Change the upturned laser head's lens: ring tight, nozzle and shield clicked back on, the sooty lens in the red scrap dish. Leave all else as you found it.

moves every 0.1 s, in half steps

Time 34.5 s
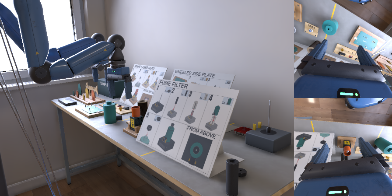C513 R468569525500600500424500565094e395533499 L433564607500600500424500565094e358520583

hold
R504504511500506500500
R514510528500514500500
R520514542500520500500
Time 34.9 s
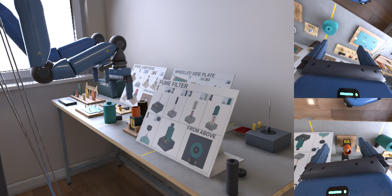C513 R470570529500600500429500570094e397533500 L433564607500600500424500565094e358520583

R523514548500522500468
R522514544500522500500
R515510533500522500500
R509506522502516500500
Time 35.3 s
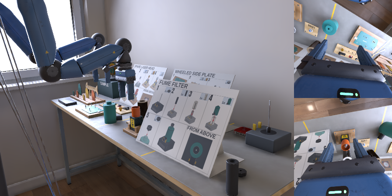C513 R474573537500600499441500581062e403533503 L433564607500600500424500565094e358520583

R506504513
R503502507
hold
hold
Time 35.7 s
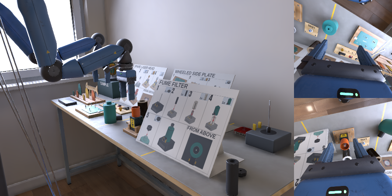C513 R474574538500600500442500582062e405532504 L433564607500600500424500565094e358520583

R513514510
R523532520
R531550525500502498500
R533562523
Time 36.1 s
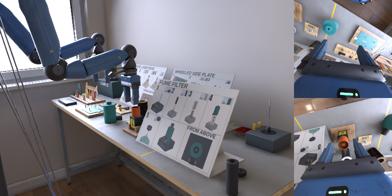C513 R480582543500600500443500582062e408532506 L433564607500600500424500565094e358520583

R526564518
R516558513
R507544505
R502528500
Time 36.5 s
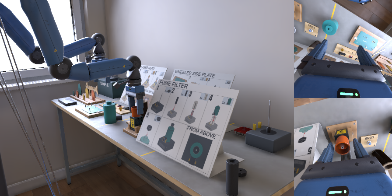C513 R483593545500600500443500582062e412531508 L433564607500600500424500565094e358520583

R500514500
R500504500500502500500
hold
R500498500500500500467
R500500500
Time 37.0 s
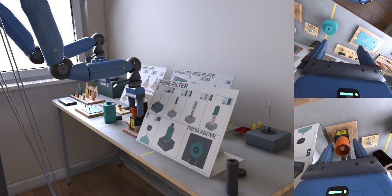C513 R483595545500600500444500583062e412531508 L433564607500600500424500565094e358520583

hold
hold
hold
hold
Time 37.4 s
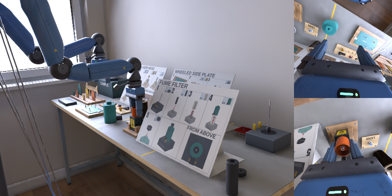C513 R483595545500600500443500582041e412531508 L433564607500600500424500565094e358520583

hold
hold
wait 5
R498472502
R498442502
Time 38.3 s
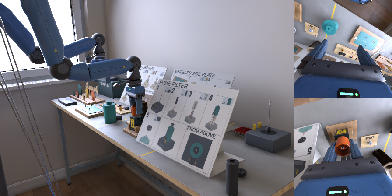C513 R483591545500600500443500582041e412531508 L434564607500600500424500565094e358520583

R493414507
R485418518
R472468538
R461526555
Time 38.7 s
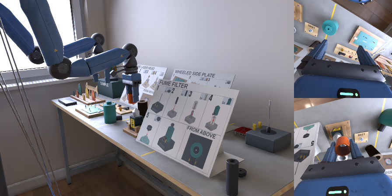C513 R478581551500600500443500582042e411531509 L433564607500600500424500565094e358520583

R459564556
R461578553500500500500
R464584547
R467584541
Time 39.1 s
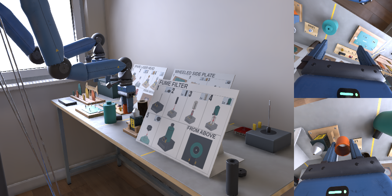C513 R470598562500600499443501582041e409531511 L433564607500600500424500565094e358520583

R472580534
R479576529
R487562520
R492546511
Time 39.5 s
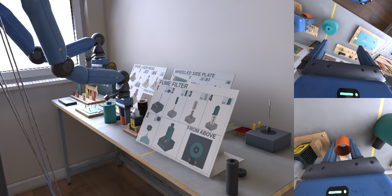C513 R466613568500600500443500582041e411530515 L433564607500600500424500565094e358520583

R497530506
R498518502500500500512
R498508500
hold
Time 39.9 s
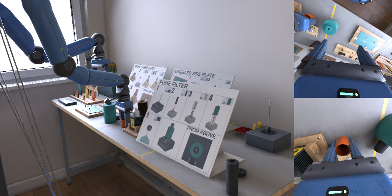C513 R466617568500600500443500582041e412530516 L433564607500600500424500565094e358520583

hold
hold
hold
hold
hold
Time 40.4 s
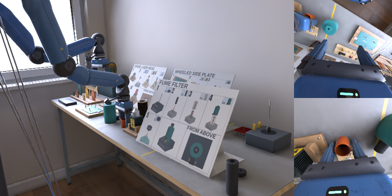C513 R466617568500600500443500582053e412530516 L433564607500600500424500565094e358520583

R500474498
R502446498
R505426493
R508414485
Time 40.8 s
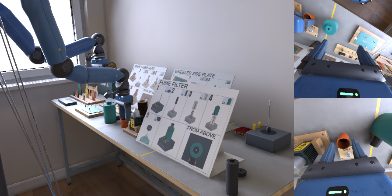C513 R467607568500600500443500582053e410531514 L433564607500600500424500565094e358520583

R516412474
R524418461
R534428449
R540440439
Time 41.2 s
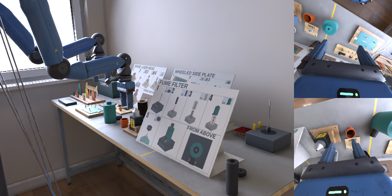C513 R472589560501600500443500582053e409531510 L433564607500600500424500565094e358520583

R545462432
R547488430
R537524447
R523554469
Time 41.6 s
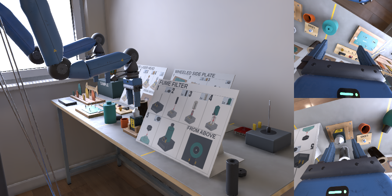C513 R481586546500600500443500582053e411531508 L433564607500600500424500565094e358520583

R510554485
R503538496500500498469
R500520500
R500506500500500500500
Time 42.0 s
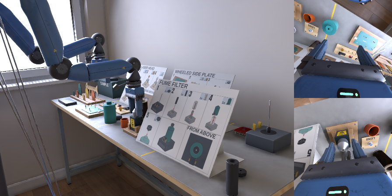C513 R483595544500600500443500582053e411531508 L433564607500600500424500565094e358520583

hold
hold
hold
hold
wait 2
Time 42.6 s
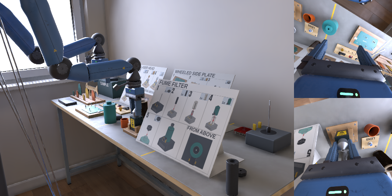C513 R483595544500600500443500582033e411531508 L433564607500600500424500565094e358520583

R498470500
R493444495
R465442476
R432480453
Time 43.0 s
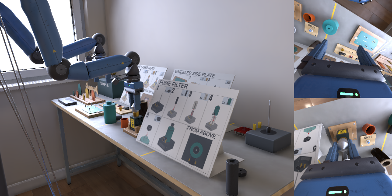C513 R480588542500600500443500582033e408532506 L434564607500600500424500565094e358520583

R432534453
R451576466
R473598480
R487598490
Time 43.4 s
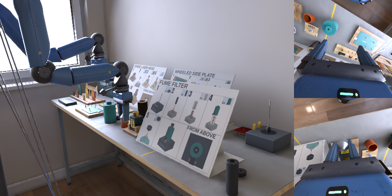C513 R468601534500600500443500582033e397533500 L433564607500600500424500565094e358520583

R494580497
R496560499
R496538497
R498524498500500500513
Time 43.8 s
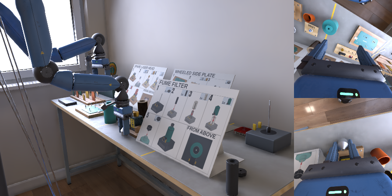C513 R468615534500600500443500582033e399533501 L433564607500600500424500565094e358520583

R500510500
hold
hold
hold
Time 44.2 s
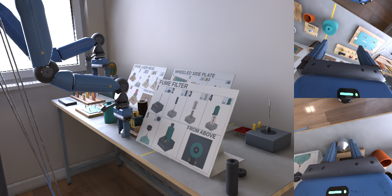C513 R468617534500600500443500582046e399533501 L433564607500600500424500565094e358520583

R500500500
hold
hold
R500484500
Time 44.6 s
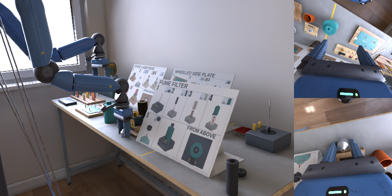C513 R468617534500600500443500582046e399533501 L433564607500600500424500565094e358520583

R500470500500508498500
R500458500500548498500
R500448500500590500500
R502440502500610502500
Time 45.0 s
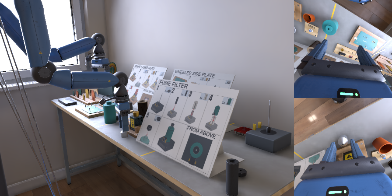C513 R468608534501600500475500597046e397533500 L433564607500600500424500565094e358520583

R504438503500614500500
R505438505500616500500
R509440505502616500500
R518444513502614500500
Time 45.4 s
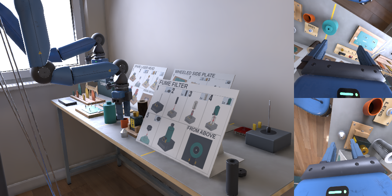C513 R469594535501600500558500581046e397533500 L433564607500600500424500565094e358520583

R526452518500614500500
R536468526500614500500
R545484533500616500500
R544506531500616500500
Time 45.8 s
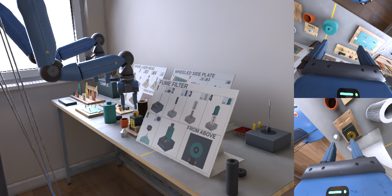C513 R475587539501600500598499519046e405532505 L433564607500600500424500565094e358520583

R537524524500614500500
R522532516502614500500
R511532508502608498500
R502526500500568498500
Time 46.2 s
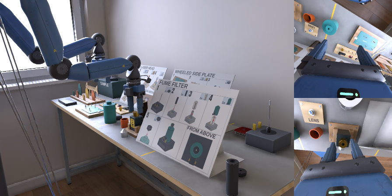C513 R482593544500600500572500431046e411531508 L433564607500600500424500565094e358520583

R500518500500524500470
R500510500
R500504500
hold
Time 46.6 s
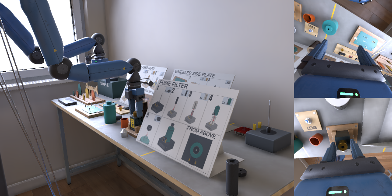C513 R482596544500600500564500423043e412531508 L433564607500600500424500565094e358520583

hold
hold
hold
hold
R500498500500454500500
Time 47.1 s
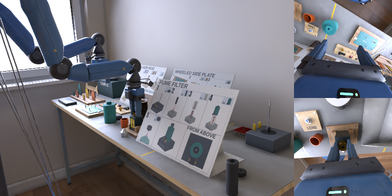C513 R482596544500600500564500423026e412531508 L433564607500600500424500565094e358520583

R500498500500406500500
R500498500500390500500
R500498500500390500500
R500498500500392500500
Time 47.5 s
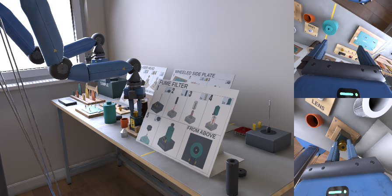C513 R482596544500600500599500489026e412531508 L433564607500600500424500565094e358520583

R500498500500390500500
R500498500500390500500
R500498500500390500500
R500498500500390500500
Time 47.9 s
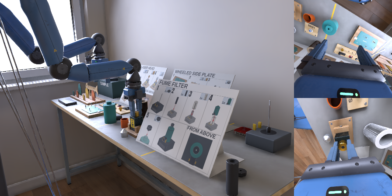C513 R482596544500600500575500566026e412531508 L433564607500600500424500565094e358520583

R500498500500390500500
R500498500500390500500
R500498500500390500500
R500498500500390500500
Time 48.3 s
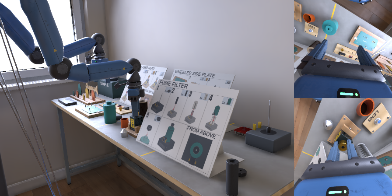C513 R482596544500600500502500600026e412531508 L433564607500600500424500565094e358520583

R500498500500390500500
R500498500500390500500
R500498500500390500500
R500498500500390500500
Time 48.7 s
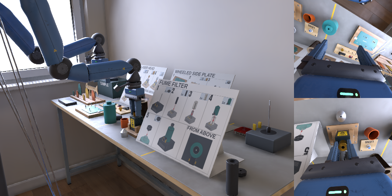C513 R482596544500600500427500569026e411531508 L433564607500600500424500565094e358520583

R500498500500390500500
R500498500500390500500
R500498500500390500500
R500498500500390500500
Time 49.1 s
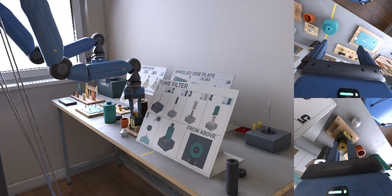C513 R482596544500600500400500493026e411531508 L433564607500600500424500565094e358520583

R500498500500398500510
R500498500500436500508
R500498500500476500500
hold
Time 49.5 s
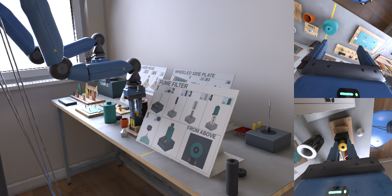C513 R482596544500600500416500446026e412531508 L433564607500600500424500565094e358520583

hold
hold
R498500500500508500500
R500500500500546500500
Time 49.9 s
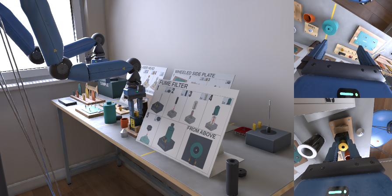C513 R482596544500600500415500448034e412531508 L433564607500600500424500565094e358520583

R500500500500588500500
R500500500500606500500
R500500500500610500500
R500500500500610500500
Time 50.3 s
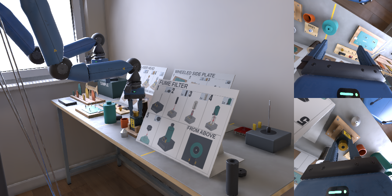C513 R483596544500600500402500519034e412531508 L433564607500600500424500565094e358520583

R500498500500610500500
R500498500500610500500
R500500500500610500500
R498500500500610500500
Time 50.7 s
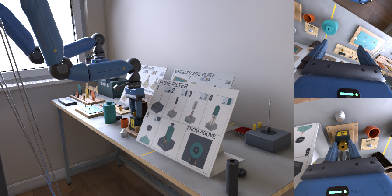C513 R483596544500600500448500585034e412531508 L433564607500600500424500565094e358520583

R498500500500610500500
R500500500500610500500
R500498500500610500500
R500498500500610500500
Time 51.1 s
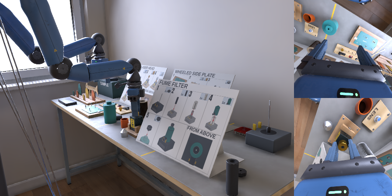C513 R483596544500600500528500596034e412531508 L433564607500600500424500565094e358520583

R500500500500610498500
R500500500500610498500
R498500500502608500500
R500498500502610500500
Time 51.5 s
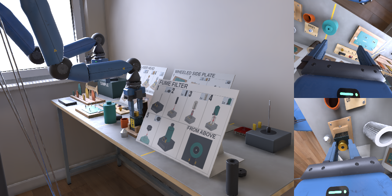C513 R482596544500600500590500544034e412531508 L433564607500600500424500565094e358520583

R500498500500610500500
R500500500500610500500
R500500500500610500500
R500500500500610500500
